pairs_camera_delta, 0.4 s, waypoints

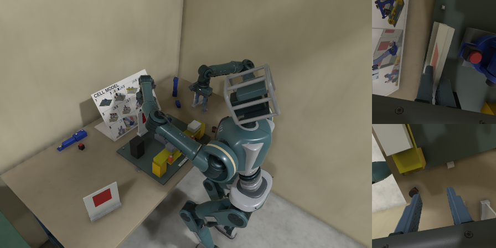R 85 -125 1396, -9 75 66, -76 -47 44, 40. L -231 -68 1362, -9 75 65, 80 44 -40, 6. Base. Camera 1029, 9 -75 -65

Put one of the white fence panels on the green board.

R: position x=+0 y=+0 z=+0 | L: position x=-1 y=+8 z=+7 grip=+1 | base forward=+0 left=+0 turn_left=+0.0
